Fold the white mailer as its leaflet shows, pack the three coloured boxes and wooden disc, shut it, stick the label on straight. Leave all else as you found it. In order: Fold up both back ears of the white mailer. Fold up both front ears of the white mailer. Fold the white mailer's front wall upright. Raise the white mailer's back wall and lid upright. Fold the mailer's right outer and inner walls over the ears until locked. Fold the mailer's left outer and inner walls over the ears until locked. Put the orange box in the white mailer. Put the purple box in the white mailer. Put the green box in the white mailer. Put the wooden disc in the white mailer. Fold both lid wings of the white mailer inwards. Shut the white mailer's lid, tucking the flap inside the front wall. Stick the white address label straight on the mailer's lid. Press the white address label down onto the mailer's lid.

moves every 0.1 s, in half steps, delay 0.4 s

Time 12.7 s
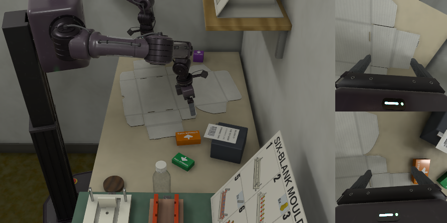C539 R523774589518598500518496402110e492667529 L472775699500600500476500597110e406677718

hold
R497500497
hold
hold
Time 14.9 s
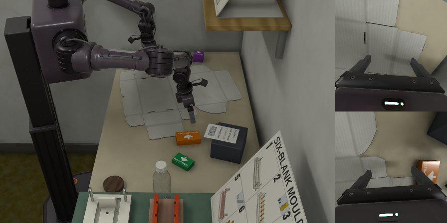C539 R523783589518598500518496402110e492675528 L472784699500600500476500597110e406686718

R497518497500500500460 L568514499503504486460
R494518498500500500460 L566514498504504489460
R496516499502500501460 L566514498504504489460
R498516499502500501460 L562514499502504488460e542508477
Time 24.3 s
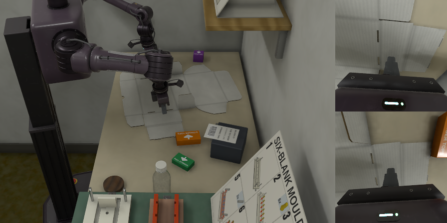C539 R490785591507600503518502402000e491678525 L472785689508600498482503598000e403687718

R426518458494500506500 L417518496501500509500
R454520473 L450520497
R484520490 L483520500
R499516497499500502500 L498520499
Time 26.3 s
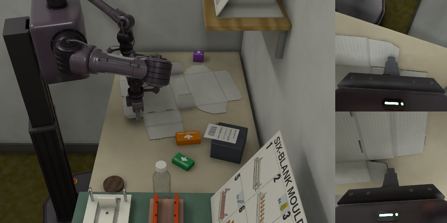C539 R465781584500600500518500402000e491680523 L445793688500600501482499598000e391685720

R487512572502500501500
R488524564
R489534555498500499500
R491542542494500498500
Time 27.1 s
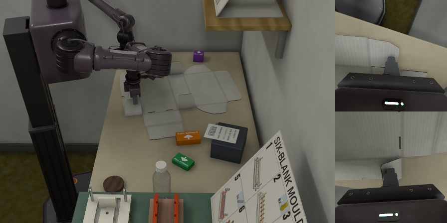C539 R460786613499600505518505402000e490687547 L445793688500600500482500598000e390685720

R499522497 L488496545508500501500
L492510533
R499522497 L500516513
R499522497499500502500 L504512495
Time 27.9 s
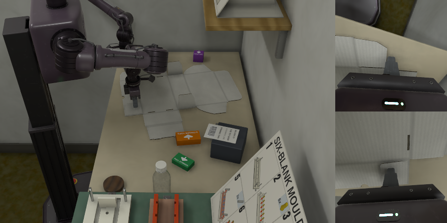C539 R459791614500600500518500402000e488690555 L444794696499600503482496598000e388683720

L503488480
L504476478
L505464474
L505456468492500499500
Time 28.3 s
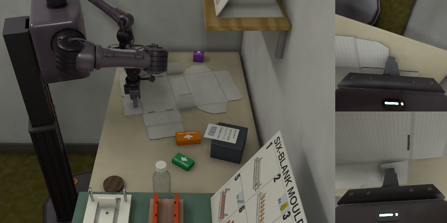C539 R459791614500600500518500402000e488690555 L444793695499600505481495598000e389684720

L507450462488500498500
L509452452484502496500
L510458442482502498500
L513474428482502498500
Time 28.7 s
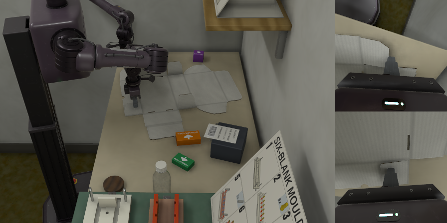C539 R459791614500600500518500402000e488690555 L444785693499600504481496598000e388682720

L515490423486500497500
L514500426e539514497
L513512428e552518497
L513526434500500500500
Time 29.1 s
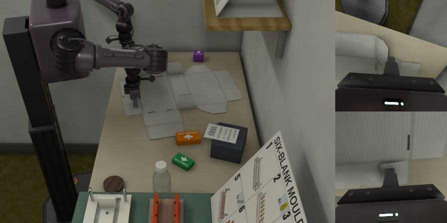C539 R459791614500600500518500402000e488690554 L446778683501600495482505598000e387681720

L510536442504500501500
L507542456506500500500
R499516497 L505544468508500501500
R499488491508500501500 L503542480508500501500
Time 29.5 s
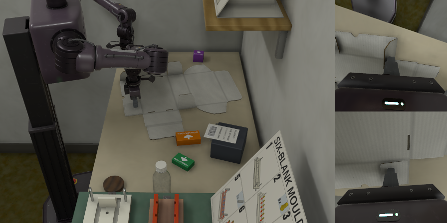C539 R459791614500600500518500402000e488690555 L449780667501600492482508598000e398685719

R503454480514500503500 L501536490508500501500
R507434456510500501500 L498524493
R509438433 L498516495
R513462422 L495488502492500499500
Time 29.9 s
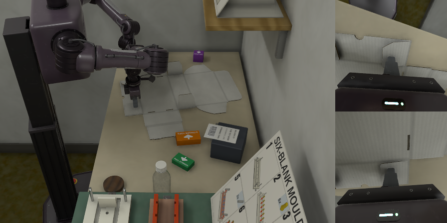C539 R460789614499600504518504402000e489689552 L451791660500600498482502598000e409693716

R515484423e501478422 L493456512485500499500
R507494450e499486451 L492434540490500499500
Re499496485 L487436561
L484460575
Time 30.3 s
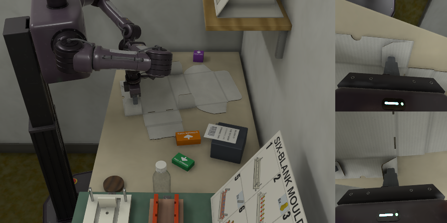C539 R462778602499600507518507402000e492682535 L450790660500600498482502598000e408693716

L483484577
L489496547
L497500514
hold
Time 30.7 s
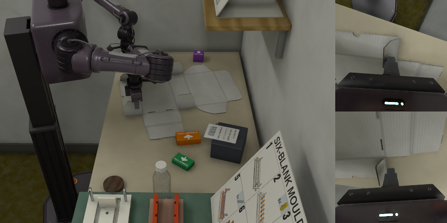C539 R463778595499600507518507402000e491680529 L448778672501600493482507598000e394683720

hold
hold
hold
R468490499505514504500 L509492499501514498500
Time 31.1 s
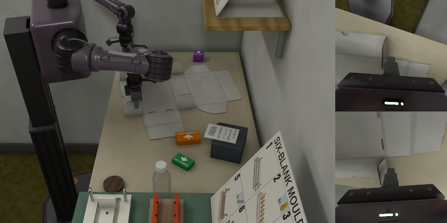C539 R463778596499600507518507402000e491680529 L447778679501600493482507598000e389681720

R439478499511528506500 L522482497501530498500
R430474500511534506500 L529478496503536499500
R432476501510534508500 L530480494503536499500
R436482511510532508500e502510511 L529482497503534499500
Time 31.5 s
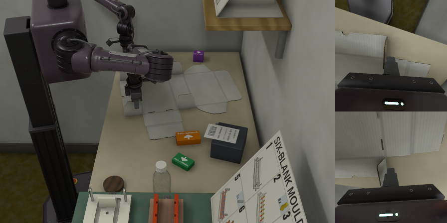C539 R458776596497600509511510401000e491681528 L449777679501600493489507599000e390681720

R446488521510532508500 L529482497501534498540
R457496538510532508500 L529486497501534498540
R469504551512534508500 L527494495503534499540
R478512560512534508500 L526502492502534501540e541504493
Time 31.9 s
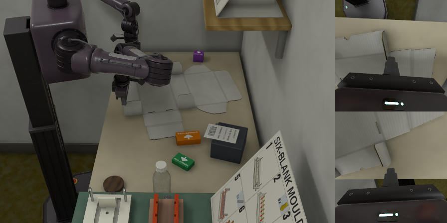C539 R444772598496598518485517403000e491683529 L456773678500600494516505599000e396682720

R485516567510532508500 L527508490503534499540e541502491
R486516569510532508500 L527514489503534499540
R486516569511532506500 L525518490501534498540
R486516569513532507500 L523520489501534498540
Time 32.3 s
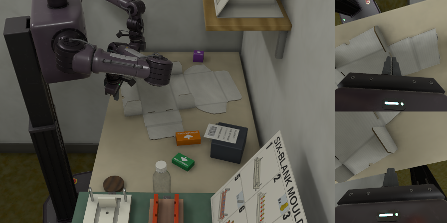C539 R438773610495596527460523411000e490690536 L462772678499600495541505591025e402683719

R486514569513532507500 L524520487503534499535
R488514570512534508500 L526518488503534499500
R488512570510534508500e481530542 L526518488503534499500
R488510570511532506500e477526545 L525520490501534498500
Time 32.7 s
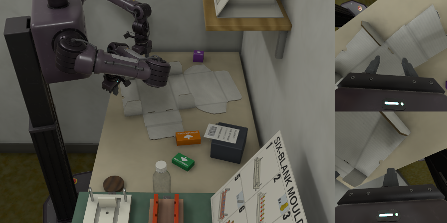C539 R436776624497594534441526424000e487698546 L467776676499600496561504579075e410685717

R486508569513532507500e474528542 L525518490501534498500
R486506569512532508500e471528539 L524518487503534499500
R486506569510532508500e468528542 L526518488503534499500
R488506570511532506500 L527518489503534499500
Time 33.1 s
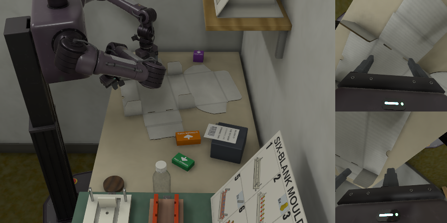C539 R434780640502591542422527444000e482705555 L473780674499600498580502560096e417687714

R488506570513532507500 L525520490501534498500
R486504569513532507500 L523530489501532498500
R490504564511530506500 L520538490503528499500
R503500539507520505500 L511532493503516499500
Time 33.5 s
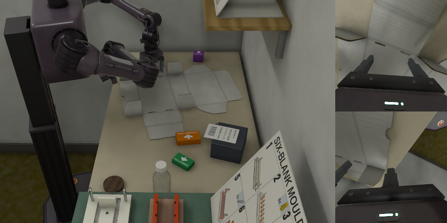C539 R431781656508588547409526467000e475712565 L479785672499600499593501537096e423689711

R514498514e502492507 L503524497
R515498499 L499520497
R511498498 L497520497
R513498500 L497522497
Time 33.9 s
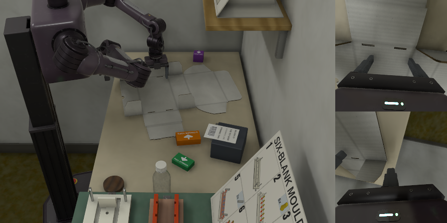C539 R430782670514585551403523488000e467716572 L484792670500600500598500518096e428692707

R518492502
R528478504
R536462507
R552456508
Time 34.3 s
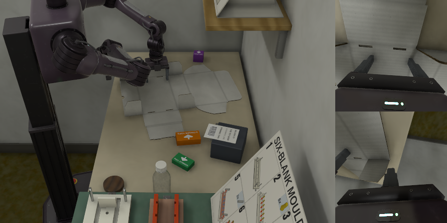C539 R432782670514585551403523489000e469714572 L484793670500600500598500518095e429693707

R566458511
R571470511
R563482508e517478495
R541492504
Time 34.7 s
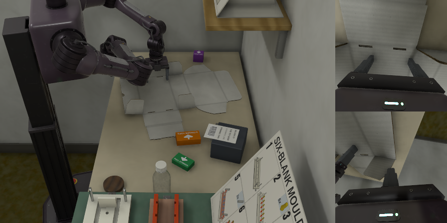C539 R439775671514585552403523488000e472712570 L484793670500600500598500518095e429693707

R513500500
R473510492
R438518488
R428528487
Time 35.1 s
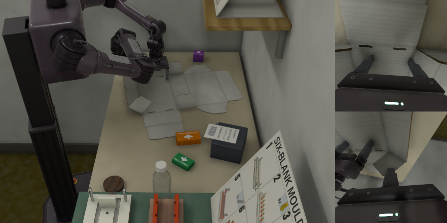C539 R451771673514585552403523488000e475708569 L484793670500600500598500518095e429693707

R439532480497500501540
R474526454489498507500e497514490
R512522430478498513500e512506472
R528528429478498515500
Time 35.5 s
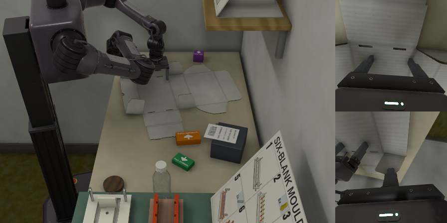C539 R439776671514585551403523489000e472712570 L484793670500600500598500518095e429693707

R523536440481498512500
R515546465487498506500
R508544490495500502500 L497522497498500499500
R516518502
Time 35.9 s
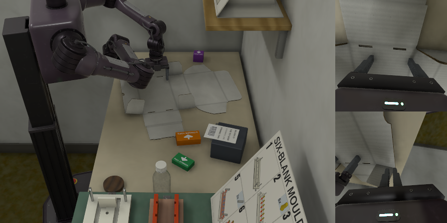C539 R440782658506592539402513485031e473715565 L484793670500600501598500518095e429693707

R528486504500500500476
R537464505
R545456505
R550458507500502500500
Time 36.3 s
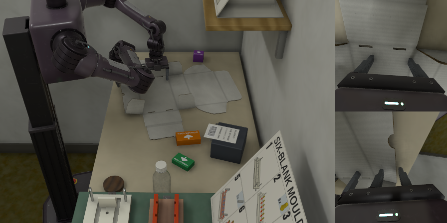C539 R442788656504593536402510484040e473716563 L484793670500600500598500518095e429693707

R552468508500502500500
R549480507504502501500
R541492504506502502500
R533504503509500503500
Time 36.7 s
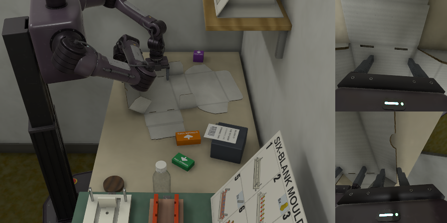C539 R450779657501593536402508483017e475713563 L484793670500600500598500518095e429693707

R528512504511500506483
R517512500507500505500
R507510498503500503500 L494520498
L494514498
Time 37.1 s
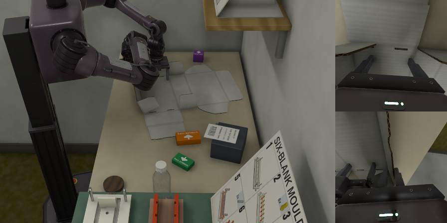C539 R457778658498591540402506483017e477711559 L484793670500600500598500518095e429693707

L494506498
L494496498
L498484499
L524468504
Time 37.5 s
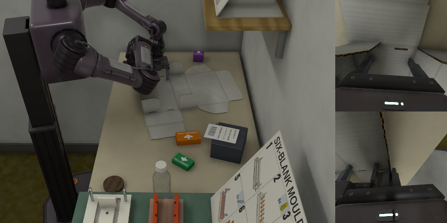C539 R459779659497590543402505482004e478713556 L484793670500600500598500518095e429693707

L551462512e533480484
Re501496504 L571468515e546482472
L579476518e551490463
L580482520e553490458
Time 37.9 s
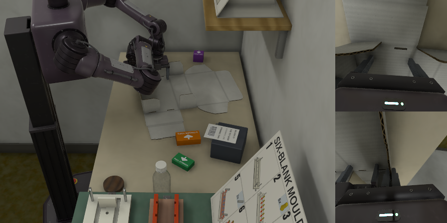C539 R459779659497590543402505483003e478713556 L488789671500600500598500518096e429691707

L576482519e553494453
L545488510
L513494500
hold
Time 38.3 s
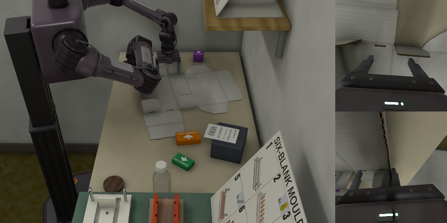C539 R459779659497590543402505483003e478712556 L503784675500600499598500518096e439688700

hold
L496504528
L496506552
L492504540
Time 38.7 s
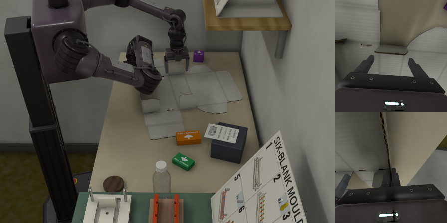C539 R458779659497590543402505483003e478712556 L509783677500600500598500518096e443687697

L488500510
L481498493
L477498492
L473490492
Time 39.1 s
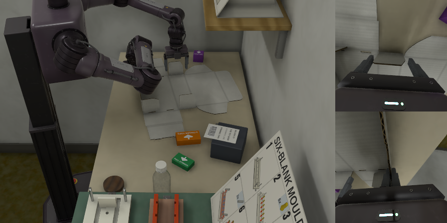C539 R458779659497590543402505483003e478712556 L508784685500600500598500518096e441687699

L470478494
L466474494
L462474493
L458474491
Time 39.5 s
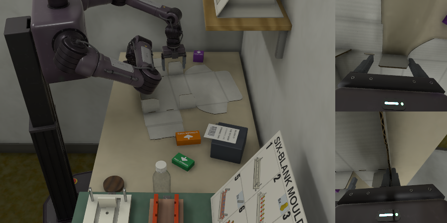C539 R458779659496590543402504482003e478712556 L504782683501600500598499518097e438687702

L454474492
L450478493e481476517
L446482491e479474516
L444488490e478484515
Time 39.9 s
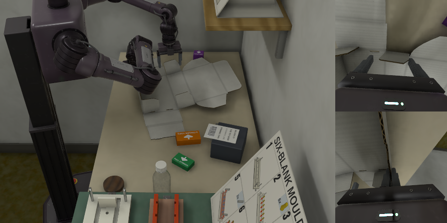C539 R457779659494590543402503481003e478712556 L499777683502600500598498518097e432685707

L446494489
L448502490
L452508491
L458516493
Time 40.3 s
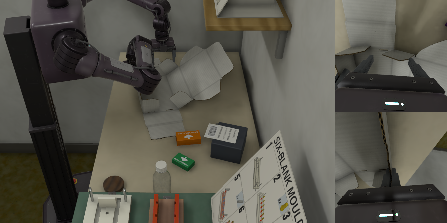C539 R457779659494590543402503481003e478712556 L489771681503600500598497518097e425680712

L462522495500500506491
L466528494499500508500
L470530496
L477530498
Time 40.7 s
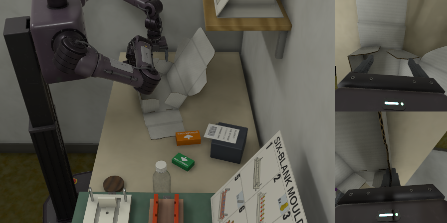C539 R457779659494590543402503481003e478712556 L481771680504600500598496518096e419679715

L485528499
L494524500
hold
hold
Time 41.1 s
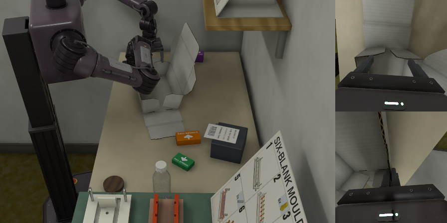C539 R457779658495590543402503481003e478712556 L477772679504600501598496518086e416680716

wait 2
R507502498498504499517
R507498498
hold
R508492494
R511462476
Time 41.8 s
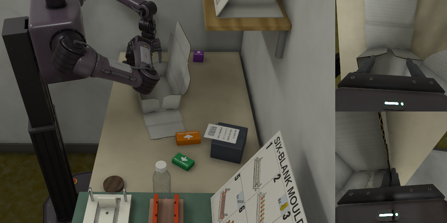C539 R457779659494590543402503481003e478712556 L476772679504600501598496518086e416680716

R510434455499498497482 L496524499497500508483
R517444434495484496500 L492524493
R525470424494472494500 L488524487
R530488422494468494500 L488524487
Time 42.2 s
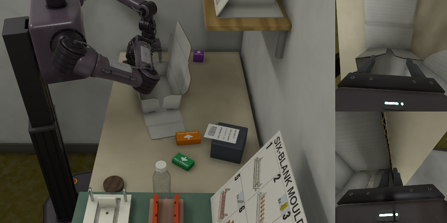C539 R458775656495591542402503482020e479711555 L476772679503600501598496518086e416680716

R528496421492466493500e520468445
R526498422492466493500e522452451
R527498425493466491500e520452450
R530500423493466491500e513458452
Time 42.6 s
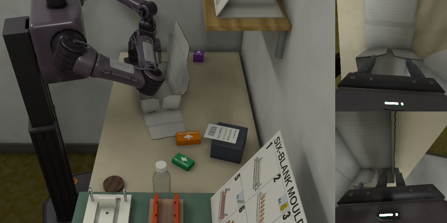C539 R464767641492592538406507465000e484706543 L476773678501600501598499518068e417681715

R530500423492466493500e512448453
R530498423492466493500e508454454
R530498423492466493500e500470451
R530500423492466493500e497474454
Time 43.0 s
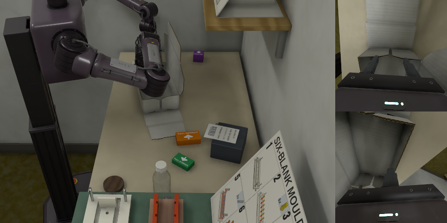C539 R470767625490595530419510442000e488696531 L476773677501600500598499518069e417681715

R530502423492466493500
R528510427492466493500
R528518429493466491500
R529526430493466491500
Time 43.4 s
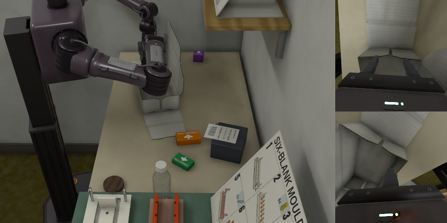C539 R477767608488597522438510422000e489688521 L476773677501600500598499518069e417680715

R529532432492466493500
R529536432492466493500
R529536432493466491500
R528534434493466491500
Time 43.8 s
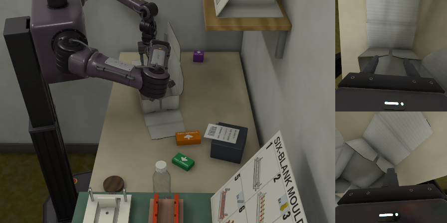C539 R482770594489598515458509410000e487685512 L476773677501600500598499518069e417680715

R530534434493466491500
R530536434492466493500
R528536434492466493500e490494480
R523540436493466491500
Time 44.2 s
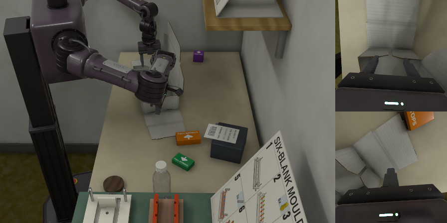C539 R489777579492600506483505402000e484685505 L476773677501600500598499518069e417680715

R518542445494468492500
R508528467495482496500
R501508490499494497500
hold
